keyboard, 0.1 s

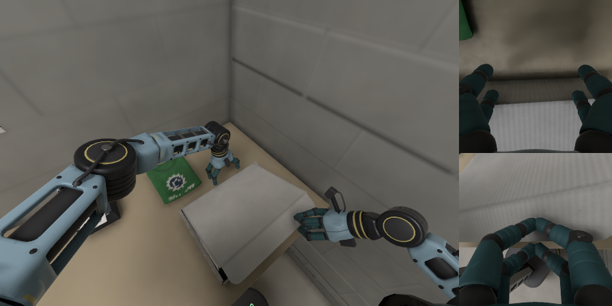R 207 524 188, -60 75 29, 74 37 56, 0, tips 18 -4 130, 19 5 130, -19 4 131, -19 -5 130. L -23 603 426, 8 99 6, 79 -10 61, 100, tips 19 58 131, 19 -58 131, -19 -58 131, -19 58 131. Base. Head -3 49. Camera 677, 0 75 66, 100 0 0

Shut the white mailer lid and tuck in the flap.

L> d1 f3 s2
